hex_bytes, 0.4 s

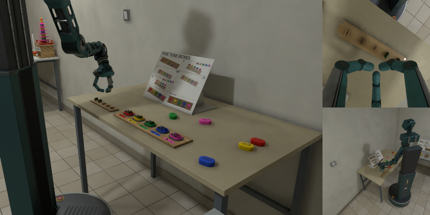R -306 426 1510, -2 100 -1, -63 -1 78, 13, tips 0 -15 137, 13 8 137, -13 7 136. Base. Camera 495, 0 32 95, 100 0 0

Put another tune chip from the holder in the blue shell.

91994D8DF8267C67FAE96800800800800800800800800800800800800
